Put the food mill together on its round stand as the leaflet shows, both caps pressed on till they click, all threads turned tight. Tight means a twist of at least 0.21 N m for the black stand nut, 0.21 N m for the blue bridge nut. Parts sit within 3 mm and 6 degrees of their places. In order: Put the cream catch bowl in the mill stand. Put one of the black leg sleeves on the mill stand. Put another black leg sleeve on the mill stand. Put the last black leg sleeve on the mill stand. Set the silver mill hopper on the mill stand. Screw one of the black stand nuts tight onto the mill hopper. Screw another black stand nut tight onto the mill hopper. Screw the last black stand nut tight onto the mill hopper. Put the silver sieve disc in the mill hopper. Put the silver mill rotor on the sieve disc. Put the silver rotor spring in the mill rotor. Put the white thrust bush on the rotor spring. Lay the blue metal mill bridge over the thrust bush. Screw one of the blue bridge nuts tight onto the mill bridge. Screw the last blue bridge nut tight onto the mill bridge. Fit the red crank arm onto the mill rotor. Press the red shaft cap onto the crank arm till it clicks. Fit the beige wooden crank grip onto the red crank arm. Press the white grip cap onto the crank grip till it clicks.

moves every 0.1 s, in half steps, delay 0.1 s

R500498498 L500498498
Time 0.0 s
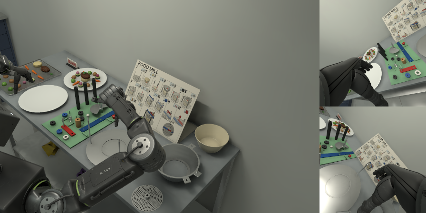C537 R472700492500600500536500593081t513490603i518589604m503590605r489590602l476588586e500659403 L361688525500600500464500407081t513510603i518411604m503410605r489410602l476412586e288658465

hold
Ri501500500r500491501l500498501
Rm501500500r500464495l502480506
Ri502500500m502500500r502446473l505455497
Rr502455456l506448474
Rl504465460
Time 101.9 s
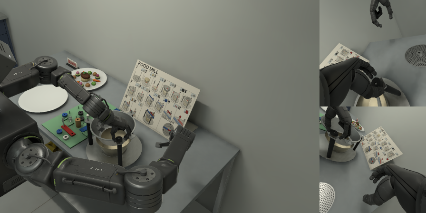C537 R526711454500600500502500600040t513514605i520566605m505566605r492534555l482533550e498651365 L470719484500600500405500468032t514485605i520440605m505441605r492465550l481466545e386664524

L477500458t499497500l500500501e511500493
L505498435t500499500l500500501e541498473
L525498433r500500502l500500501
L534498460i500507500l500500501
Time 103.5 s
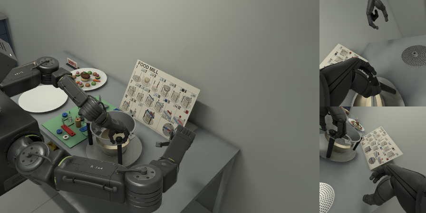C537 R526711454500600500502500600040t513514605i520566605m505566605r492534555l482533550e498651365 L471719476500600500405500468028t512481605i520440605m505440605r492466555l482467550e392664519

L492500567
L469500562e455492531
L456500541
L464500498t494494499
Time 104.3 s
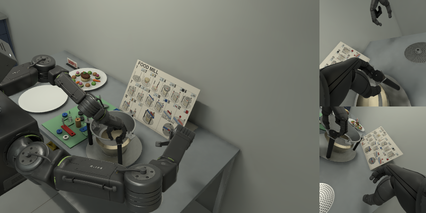C537 R526711455500600500502500600040t513514605i520566605m505566605r492534555l482533550e498651365 L467720482500600500405500467031t512480604i519435606m505440605r492466555l482467550e387664523

L532498496
L512498539i500501500
L491500565i500499500e466492524
L469500562
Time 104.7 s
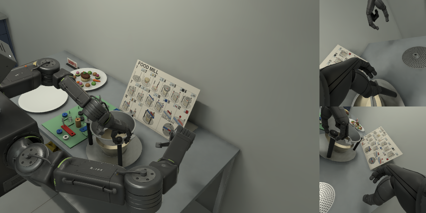C537 R526711454500600500502500600040t513514605i520566605m505566605r492534555l482533550e498651365 L472719479499600500405500468028t515481605i520441605m505441605r492466555l482467550e390664521

L456500541t495497500
L464500498t494494499
L479500458t498498500
L505498435
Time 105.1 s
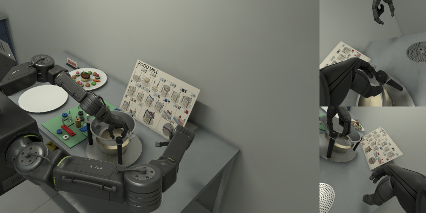C537 R526711455500600500502500600040t513514605i520566605m505566605r492534555l482533550e498650365 L467720485500600500405500468028t512481604i520440605m505441605r492466555l482467550e386664524

L525498433t501501500i500502500
L534498460i500506500
L532498496
L512498539i500501500e494494505
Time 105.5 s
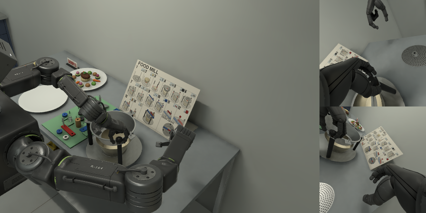C537 R526711454500600500502500600040t513514605i520566605m505566605r492534555l482533550e498650365 L471720477499600500405500468029t512481605i520440605m505440605r492466555l482467550e392665519

L491498565
L469500562
L456500541t495496500
L464500498t495493499
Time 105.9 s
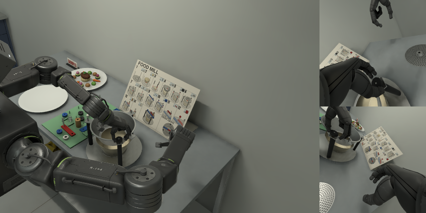C537 R526711454500600500502500600040t513514605i520566605m505566605r492534555l482533550e498651365 L470719485500600500405500468032t515485605i520441605m505441605r492466555l482467550e386664524

L477500458t499497500
L503498435
L525498433t501501500
L533500458i500506499e545498469
